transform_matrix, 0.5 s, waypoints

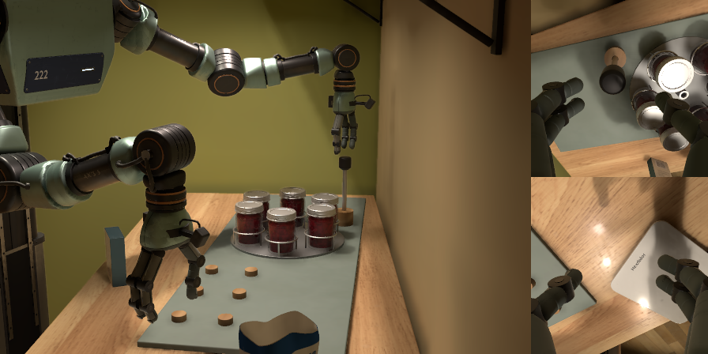R 553 -283 159, -1 0 -100, -21 -98 0, 78, tips 0 -48 145, 12 47 147, -12 47 146. L 497 642 235, -1 -1 -100, 3 -100 1, 74, tips 0 46 145, 12 -45 147, -12 -45 147. Base. Camera 1126 -1121 587, -43 87 -23, 90 44 -1
right matrix: 0.977 -0.213 -0.005 0.553 -0.213 -0.977 0.002 -0.283 -0.006 0.000 -1.000 0.159; gripper: 0.078; thumb: 0.000 -0.048 0.145; index: 0.012 0.047 0.147; middle: -0.012 0.047 0.146
left matrix: 1.000 0.027 -0.005 0.497 0.027 -1.000 -0.010 0.642 -0.006 0.010 -1.000 0.235; gripper: 0.074; thumb: 0.000 0.046 0.145; index: 0.012 -0.045 0.147; middle: -0.012 -0.045 0.147
base: 0.000 0.000 0.000

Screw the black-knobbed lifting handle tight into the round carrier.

right matrix: 0.978 -0.210 0.003 0.552 -0.210 -0.978 -0.006 -0.283 0.004 0.005 -1.000 0.159; middle: -0.012 0.046 0.146
left matrix: 0.995 0.103 -0.001 0.502 0.103 -0.995 -0.001 0.645 -0.001 0.001 -1.000 0.228; gripper: 0.075
